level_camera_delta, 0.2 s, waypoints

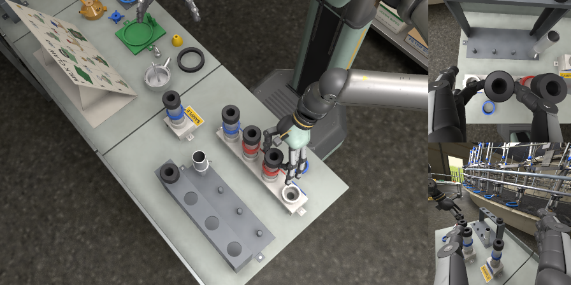R -171 857 713, 3 7 -100, -98 -21 -5, 126, tips 0 -75 145, 23 74 147, 0 74 147, -23 74 147. L 105 1055 379, -40 86 -31, -61 0 79, 42, tips 0 30 144, 23 -78 145, 0 -30 146, -23 -79 145. Base. Camera 1256, -5 93 37, 100 6 0

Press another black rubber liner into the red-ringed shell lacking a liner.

R499500501 L505519500501500499485t500467486i500500500m500549474r500501501 B500500500
